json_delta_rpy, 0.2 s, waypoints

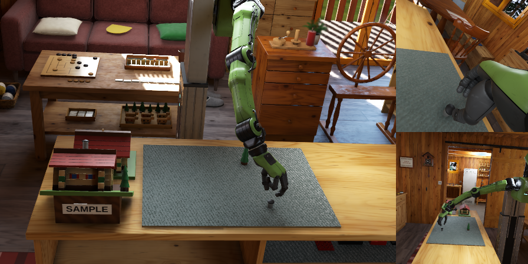R 98 -804 81, 7 -4 -100, 68 -73 8, 32, tips 15 23 124, 24 70 125, 7 70 125, -10 40 66. Base. Camera -349 -2120 1036, 11 87 -49, 99 -9 8

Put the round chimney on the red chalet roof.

{"arm": {"position": {"x": -0.1, "y": -1.0, "z": -13.3}, "rotation": {"roll": 0.3, "pitch": -0.2, "yaw": -0.3}, "thumb": {"thumb_x": 0.1, "thumb_y": -0.2, "thumb_z": 0.0}, "index": {"index_x": 0.0, "index_y": 0.1, "index_z": 0.0}, "middle": {"middle_x": 0.0, "middle_y": 0.1, "middle_z": 0.0}, "ring": {"ring_x": 0.0, "ring_y": 0.0, "ring_z": 0.1}}, "base": {"forward": 0.1, "left": 0.0, "turn_left": 0.0}}
